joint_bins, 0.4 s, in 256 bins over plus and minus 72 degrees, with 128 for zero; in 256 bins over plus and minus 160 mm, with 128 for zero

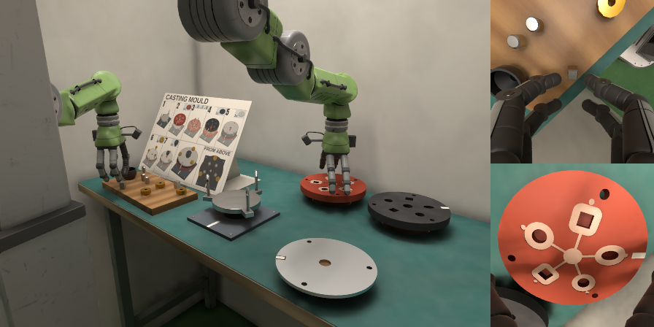R joints 6 29 22 29 151 95 119, 609 -251 53, 0 0 -100, 89 45 0, 126, tips 18 -101 127, 18 102 129, -18 102 129, -18 -102 129. L joints 26 -33 41 89 41 -120 44, 329 317 66, 0 0 -100, -88 -48 0, 26, tips 18 21 147, 18 -21 147, -18 -21 147, -18 21 147. Torso joints 813. Base. Camera -304 -528 406, 81 50 -30, 52 -85 -2

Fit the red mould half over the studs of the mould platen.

128 134 119 124 131 120 131 255 128 128 128 128 128 128 128 128 128 128 128 128 128 128 128 128 128 128 128 52 128 128 128 128 128 128 128 128 128 128 128 128 128 128 128 128
